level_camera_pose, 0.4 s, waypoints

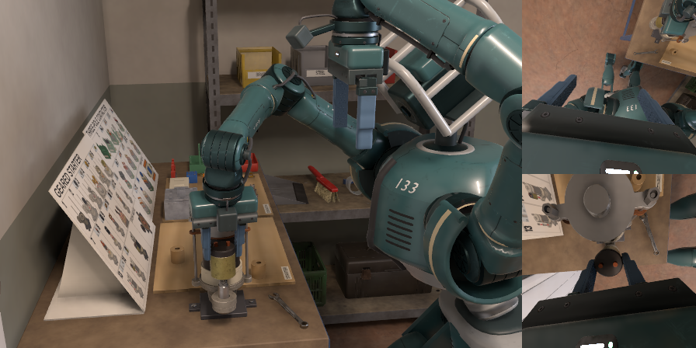R -74 465 969, -6 97 26, 97 -1 24, 45. L 127 208 825, 0 100 0, -14 0 99, 110. Base. Camera 625, 0 32 95, 100 1 0
R482616492494597526597499524045 L532552456500600500486500599110 B500500500

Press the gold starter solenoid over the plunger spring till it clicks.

R481618492494596526597499524037 B499500500
